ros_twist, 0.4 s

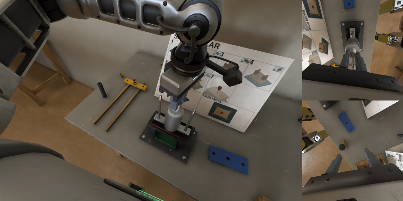R 299 -300 290, 0 0 -100, 92 -39 0, 70. L 338 32 223, 0 0 -100, -92 40 0, 18. Base. Head 20 52. Camera 111 26 509, 58 21 -79, 34 -94 0

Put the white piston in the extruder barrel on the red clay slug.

right_twist: {linear: {x: 0.000, y: 0.000, z: 0.000}, angular: {x: 0.00, y: 0.00, z: 0.00}}
right_gripper: {position: 0.070}
left_twist: {linear: {x: -0.002, y: 0.000, z: -0.066}, angular: {x: 0.00, y: 0.00, z: 0.00}}
left_gripper: {position: 0.014}
cmd_vel: {linear: {x: 0.000, y: 0.000}, angular: {z: 0.000}}
head: {pan: 0.00, tilt: 0.00}
